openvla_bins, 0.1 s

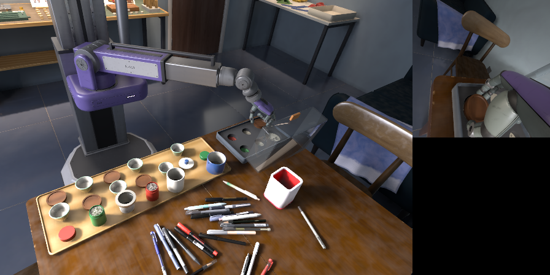R 241 -70 1123, -10 76 64, 99 14 -1, 50, tips 15 14 122, 24 79 123, 6 80 123, -8 28 65, -17 31 57. Base. Camera 682, 10 -76 -64

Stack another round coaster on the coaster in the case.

128 128 128 128 128 128 157 128 126 128 128 129 128 128 129 128 128 128 128 128 128 128 128 128 128
